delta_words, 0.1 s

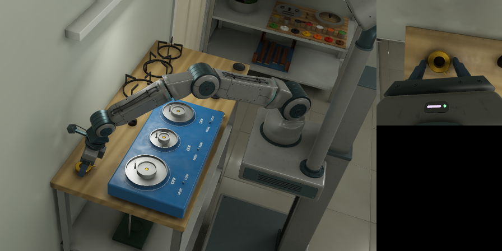R -232 1225 1125, -30 95 3, 8 0 100, 69. Base. Camera 1246, 7 66 75, 99 -11 0

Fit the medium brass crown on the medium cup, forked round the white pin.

R right 0 close 40
